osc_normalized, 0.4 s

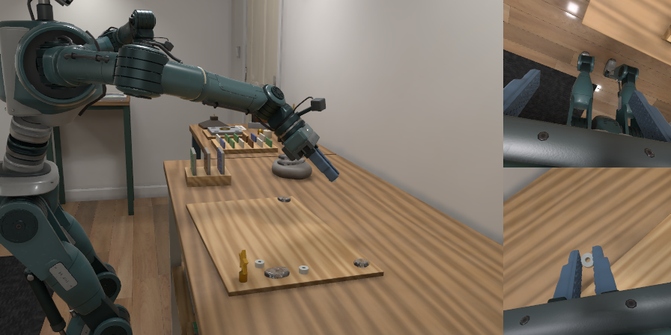R 571 -527 122, 56 -43 -71, -61 -80 1, 15. L 309 170 250, 0 0 -100, 0 -100 0, 110. Base. Camera 19 -1359 387, 39 89 -25, 92 -39 2

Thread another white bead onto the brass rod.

[0.164, 0.533, 0.207, -0.006, -0.003, 0.292, 1.00, 0.000, 0.000, 0.000, 0.000, 0.000, 0.000, -1.00, 0.000, 0.000, 0.000]
